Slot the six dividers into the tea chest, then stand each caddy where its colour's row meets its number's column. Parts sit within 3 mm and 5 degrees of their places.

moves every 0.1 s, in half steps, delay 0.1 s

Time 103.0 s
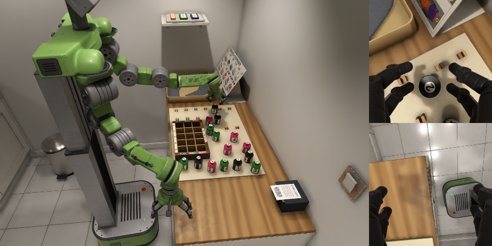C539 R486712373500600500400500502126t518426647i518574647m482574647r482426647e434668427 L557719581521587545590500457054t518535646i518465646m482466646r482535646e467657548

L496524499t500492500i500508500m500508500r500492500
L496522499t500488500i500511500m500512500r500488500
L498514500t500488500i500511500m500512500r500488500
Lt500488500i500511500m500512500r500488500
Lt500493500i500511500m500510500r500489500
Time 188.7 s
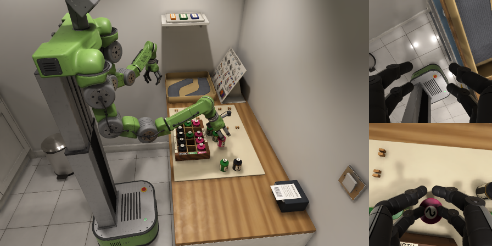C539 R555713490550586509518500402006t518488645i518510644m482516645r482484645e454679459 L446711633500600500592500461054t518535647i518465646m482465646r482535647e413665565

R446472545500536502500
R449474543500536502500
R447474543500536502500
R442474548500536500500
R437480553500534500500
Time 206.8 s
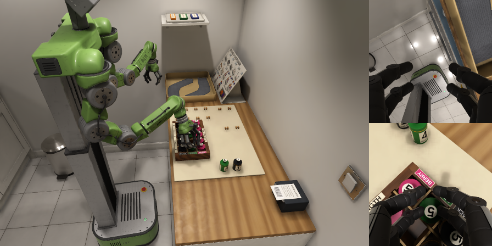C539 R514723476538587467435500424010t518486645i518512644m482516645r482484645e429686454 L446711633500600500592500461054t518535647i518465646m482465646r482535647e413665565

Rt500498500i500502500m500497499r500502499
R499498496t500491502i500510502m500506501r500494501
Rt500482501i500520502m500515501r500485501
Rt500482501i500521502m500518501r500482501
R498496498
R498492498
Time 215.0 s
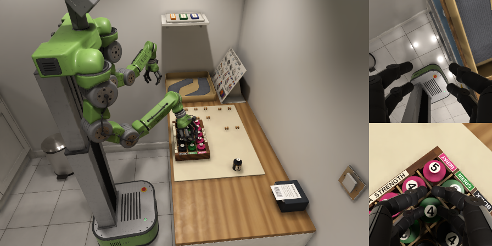C539 R513722490542587473445500416005t518488645i518509644m482516646r482484646e430686457 L446711633500600500592500461054t518535647i518465646m482465646r482535647e413665565

Rt500498501i500502501m500495499r500504499
R500496498t500489502i500512502m500505500r500495500
Rt500480502i500522503m500515501r500485501
Rt500480501i500523502m500518501r500482501
R497498496
R497494496t500494500m500508500r500492500
R499480496
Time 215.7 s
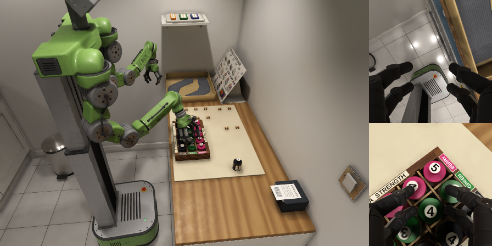C539 R513722490542587473445500416048t518467647i518531647m482532647r482468647e430686457 L446711633500600500592500461054t518535647i518465646m482465646r482535647e413665565

R505466495500498500500
R525468483500492500500
R548480466500486500500
R570488454500480500500
R583492447500474500500
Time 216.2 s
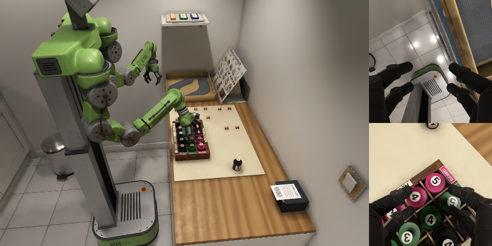C539 R517716488543587474449500414053t518465647i518534647m482535647r482465647e432685457 L446711633500600499592500461054t518535647i518465646m482465646r482535647e413665565

R583496445500468500500
R579498448500466498500
R574500451502464498500
R570502452502464498500
R570502452500464498500
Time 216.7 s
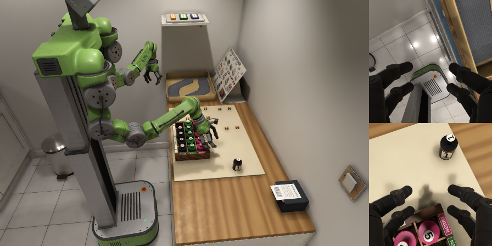C539 R540715473548587488476500403053t518465647i518534647m482535647r482465647e441684455 L446711633500600500592500461054t518535647i518465646m482465646r482535647e413665565

R572502451500464498500
R578502450500464500500
R583504447500466500500
R583504445502472498500
R576506450502478498500
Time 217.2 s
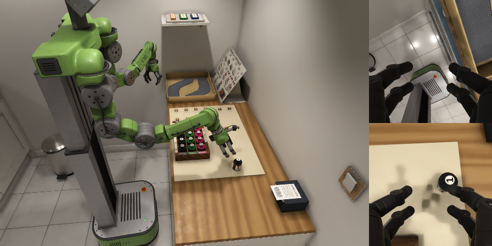C539 R561716461549587504509500400053t518465647i518534647m482535647r482465647e456680450 L446711633500600500592500461054t518535647i518465646m482465646r482535647e413665565

R552508465500486498500
R527510480500492498500
R509508492
R500502498
hold
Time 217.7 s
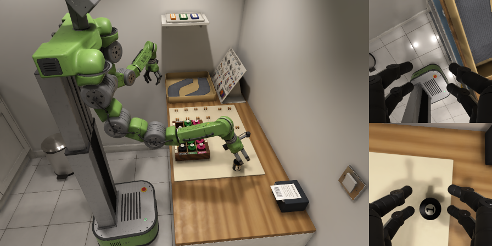C539 R574719453549587510521500402053t518465647i518534647m482535647r482465647e466675446 L446711632500600500592500461054t518535647i518465646m482465646r482535647e413665565

hold
R498514500t500503500i500497500m500497500r500503500
R498528502t500508500i500492500m500492500r500509500
R498526500t500512500i500488500m500488500r500512500
R496516501t500512500i500488500m500488500r500512500
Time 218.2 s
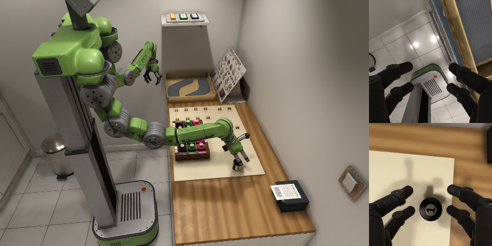C539 R573722453549587510520500402048t518468647i518532647m482533647r482468647e466676446 L446711633500600500592500461054t518535647i518465646m482465646r482535647e413665565

Rt500512500i500488500m500488500r500513500
R498500498t500503500i500498500m500498500r500502500
Rt500503499i500495498m500494498r500506498
Rt500502498i500495497m500493497r500507497
hold
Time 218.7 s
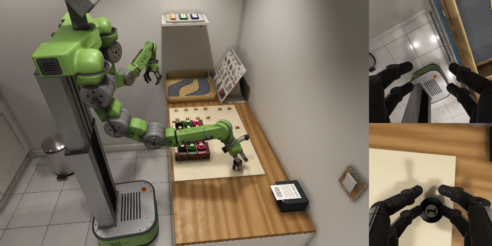C539 R573724454549586510520500402023t518481647i518520647m482521647r482479647e465677446 L446711633500600500592500461054t518535647i518465646m482465646r482535647e413665565

Rt500504499i500494499m500493498r500507498
Rm500495499
R496492501i500497500
R495470503500498500500t500501500
R489448508
